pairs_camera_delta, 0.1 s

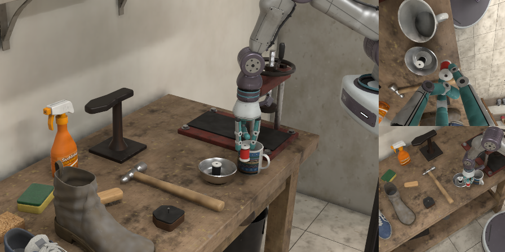R 149 42 1593, -3 91 42, 20 42 -88, 30, tips 0 23 93, 18 11 132, -19 11 132. Camera 846, 3 -91 -42

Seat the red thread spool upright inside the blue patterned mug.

position x=+14 y=-31 z=+31 rotation rx=-0.3 ry=+1.7 rz=+0.3 grip=-15 thumb thumb_x=+0 thumb_y=+0 thumb_z=-2 index index_x=-6 index_y=-4 index_z=-1 middle middle_x=+6 middle_y=-3 middle_z=-1
